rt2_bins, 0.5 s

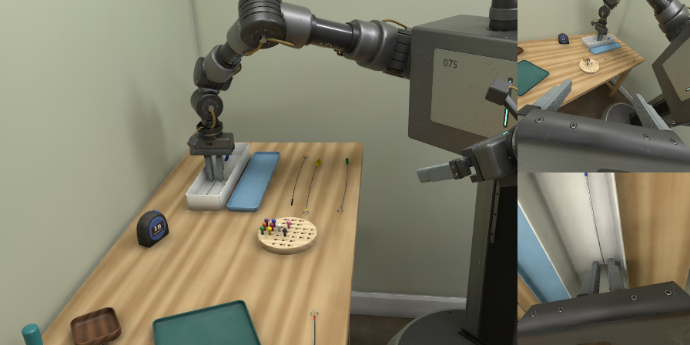R 478 -534 16, 0 0 -100, 70 -72 0, 15. L 456 200 290, -6 -88 -47, -100 5 4, 110. Camera 1101 671 650, -48 -77 -42, -82 56 -8

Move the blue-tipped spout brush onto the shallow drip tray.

0 128 128 128 128 128 128 234 128 128 128 128 128 128 0
